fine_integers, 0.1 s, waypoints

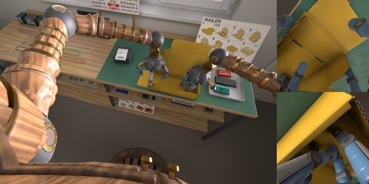R 676 -171 792, 0 22 -98, -1 98 22, 0, tips 0 28 160, 32 7 190, -1 37 190, -31 5 189. L 677 71 820, 0 -4 -100, 0 100 -4, 126, tips 0 78 179, 85 0 179, 0 -68 179, -89 0 179. Base. Camera 101 17 1542, 50 14 -86, 26 -97 0
67564,-17128,79240,-180,31220,3473,0,0,2769,16002,3222,660,18960,-114,3666,19032,-3098,490,18921,67705,7105,81989,-55,31376,-679,12641,0,7791,17925,8476,-23,17889,11,-6810,17910,-8927,-4,17889,0,0,0

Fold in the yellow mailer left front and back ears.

67387,-16960,78234,-159,31249,3416,0,0,3071,15801,3207,400,18954,-114,3430,18996,-3223,183,18957,67740,6961,82124,-60,31359,-1252,10428,0,6914,17925,8499,-38,17888,11,-5258,17913,-8926,-31,17890,8,1,7
